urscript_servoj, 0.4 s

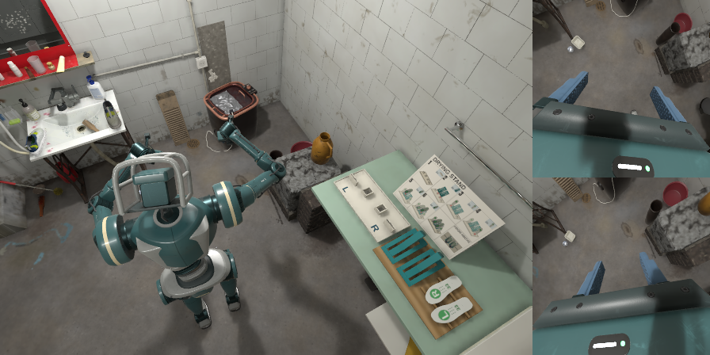R joints 47 54 -35 105 49 -92 44, 536 -350 1025, 46 -11 -88, -23 -97 0, 62. L joints 59 17 -52 97 46 -92 27, 543 21 1032, 42 -25 -87, -52 -85 0, 110. Torso joints 450. Base. Camera -563 -144 2292, 53 -20 -83, -35 -94 0
servoj([0.8117, 0.9475, -0.6173, 1.8331, 0.8606, -1.5997, 0.7739]) # right
rq_move(111) # right
servoj([1.0375, 0.3024, -0.9142, 1.6956, 0.7994, -1.6001, 0.4784]) # left
rq_move(0) # left
set_torso([0.450])
set_base([0.000, 0.000, 0.0000])

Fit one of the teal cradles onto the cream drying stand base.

servoj([0.8133, 0.9458, -0.6185, 1.8319, 0.8596, -1.6014, 0.7738]) # right
servoj([1.0369, 0.3036, -0.9133, 1.6944, 0.8007, -1.5989, 0.4766]) # left
set_base([-0.012, -0.009, 0.0060])
